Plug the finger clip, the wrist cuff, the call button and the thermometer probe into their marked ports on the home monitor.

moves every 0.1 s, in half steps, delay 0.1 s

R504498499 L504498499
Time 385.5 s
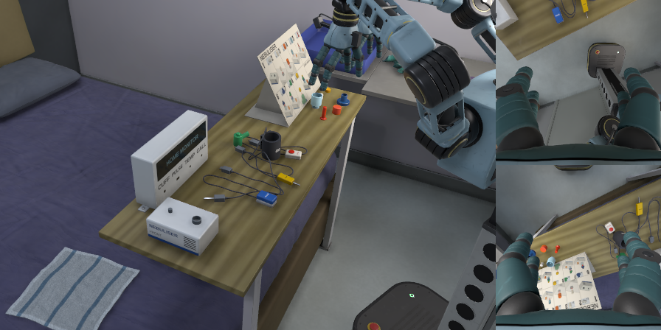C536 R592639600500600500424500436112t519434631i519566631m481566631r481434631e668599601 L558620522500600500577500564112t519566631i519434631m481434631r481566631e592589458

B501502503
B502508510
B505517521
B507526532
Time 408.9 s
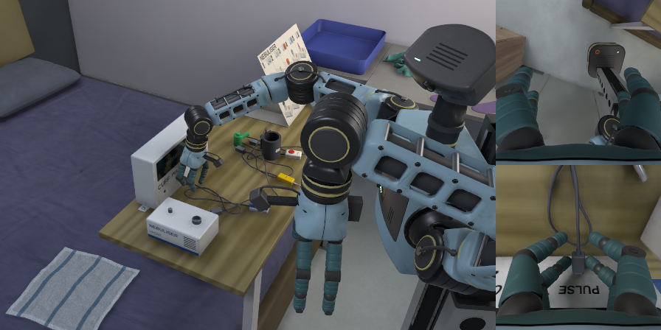C536 R466717535489599505457500410026t519479631i519521631m481517630r481482630e543639550 L527620366500600500506500600112t519566631i519434631m481434631r481566631e597589346

R518500491497500497500m500503501r500497501
R524502490e503492505
R526502489497500495500
hold
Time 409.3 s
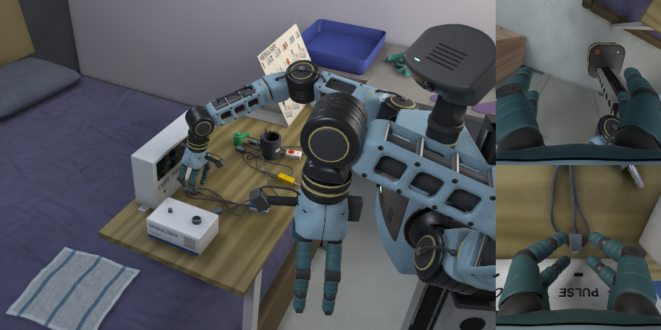C536 R467717534490599505457500410026t519479631i519521631m481520631r481480631e544638551 L527620366500600500506500600112t519566631i519434631m481434631r481566631e597589346

R513500495m500501500
hold
hold
hold
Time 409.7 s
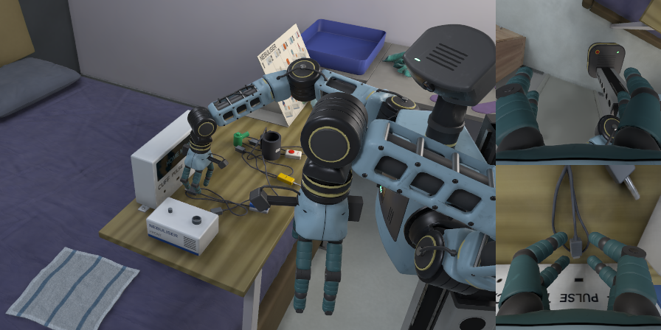C536 R470717533491600504457500410026t519479631i519521631m481521631r481479631e544637552 L527620366500600500506500600112t519566631i519434631m481434631r481566631e597589346

R502498500t500502500i500499500m500499500r500501500
Rt500506500i500495500m500495500r500505500
hold
Rt500506500i500495500m500495500r500505500
Rt500505500i500495500m500495500r500505500
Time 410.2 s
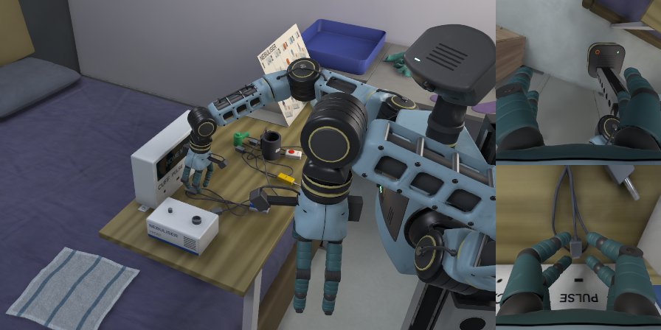C536 R470717533491600504457500410015t519485631i519516631m481516631r481484631e544637552 L527620366500600500506500600112t519566631i519434631m481434631r481566631e597589346

Rt500502499i500498499m500498499r500502499
Rt500509496i500487495m500487495r500513495
Rt500501500i500499500m500499500r500501500
Rt500507498i500490497m500490497r500510497
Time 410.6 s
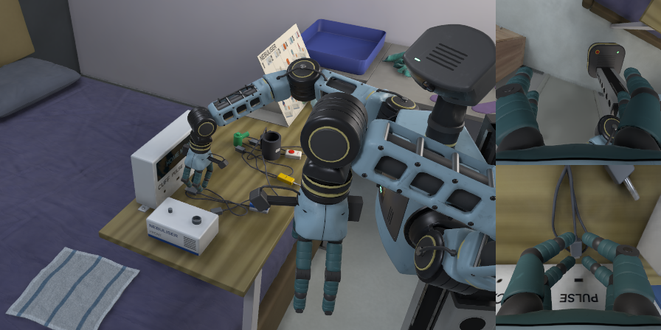C536 R470717533491600504457500410001t519492629i519509629m481509629r481492629e544637552 L527620366500600500506500600112t519566631i519434631m481434631r481566631e597589346

Rt500510496i500485493m500485493r500515493
Rt500497501i500503502m500503502r500497502
hold
hold
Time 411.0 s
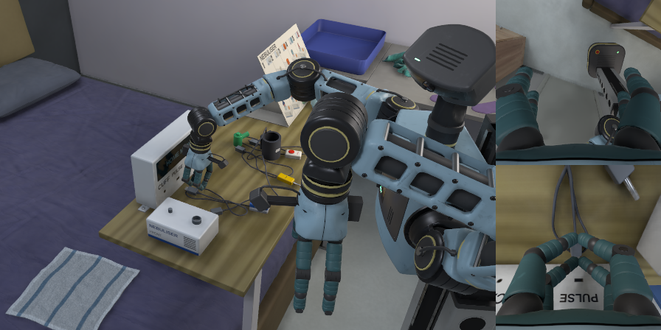C536 R470717533491600504457500410002t519490630i519509630m481509630r481491630e544637552 L527620366500600500506500600112t519566631i519434631m481434631r481566631e597589346

hold
hold
R499500502
R493500504
R487500507
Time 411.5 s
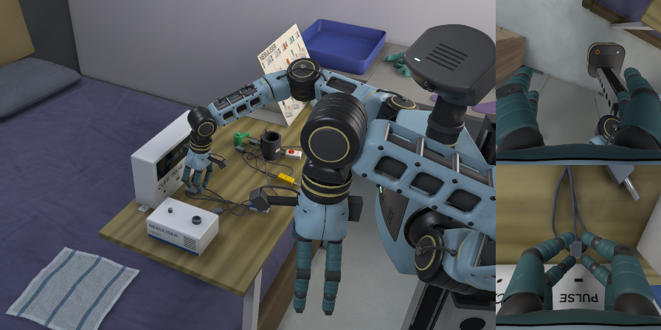C536 R469717534491600504457500410007t519488631i519512631m481512631r481489631e544638551 L527620366500600500506500600112t519566631i519434631m481434631r481566631e597589346

R483498508
R484498510
R483498508
R487498507
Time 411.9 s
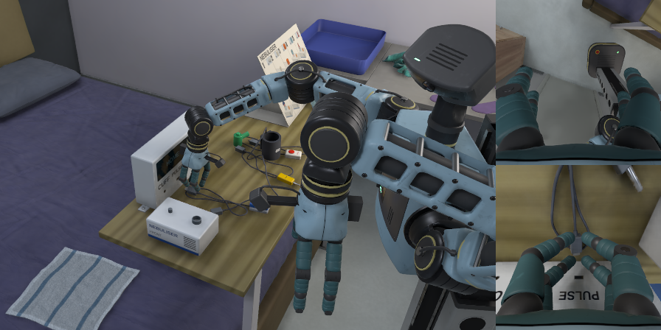C536 R467717535492600504457500410007t519488631i519512631m481512631r481489631e542639549 L527620366500600500506500600112t519566631i519434631m481434631r481566631e597589346

hold
R497498503
hold
hold
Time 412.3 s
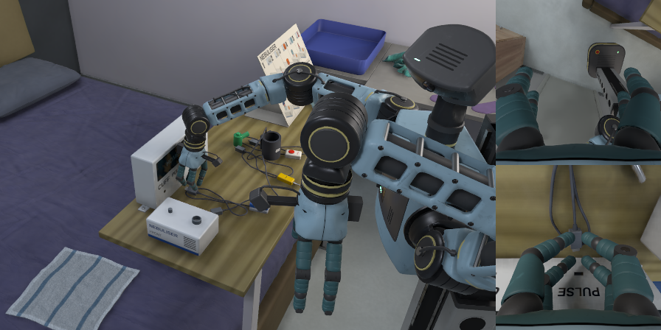C536 R465717536492600504457500410007t519488631i519512631m481512631r481489631e542639548 L527620366500600500506500600112t519566631i519434631m481434631r481566631e597589346

hold
R506500499t500499500i500501500m500501500r500498500
R517500494497500495500t500487500i500513500m500513500r500487500
R533502490495498489500
R544502485492498483500
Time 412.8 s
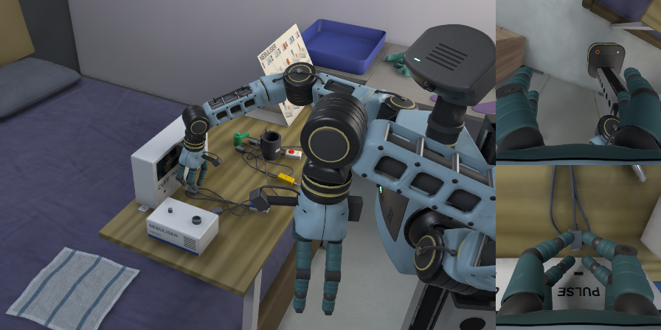C536 R466717535492600504457500410012t519485631i519514631m481514631r481486631e542639549 L527620366500600500506500600112t519566631i519434631m481434631r481566631e597589346

R548504484491498482500
R536502489
hold
hold
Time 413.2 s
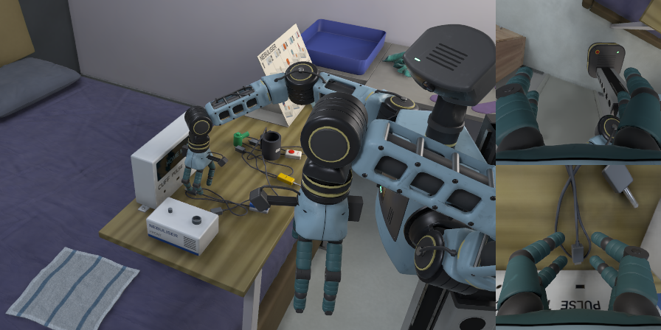C536 R472718533501600500458500409033t519475631i519524631m481524631r481476631e543639551 L527620366500600500506500600112t519566631i519434631m481434631r481566631e597589346

R506498499500500498500
hold
hold
R503514503500498498500i500498500m500499500r500502500
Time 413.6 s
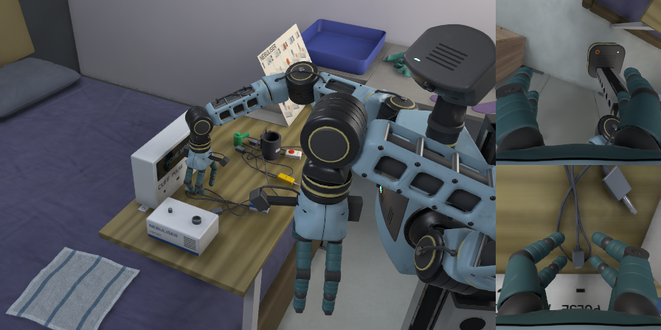C536 R473718533502600499458500409033t519475631i519525631m481525631r481476631e543639551 L527620366500600500506500600112t519566631i519434631m481434631r481566631e597589346

R501530506t500504499i500493498m500493498r500507498
R501540506t499500500i500499500m500499500r500501500
R501538504t500505499i500492498m500492498r500508498
Rt500500501i500502501m500502501r500498501
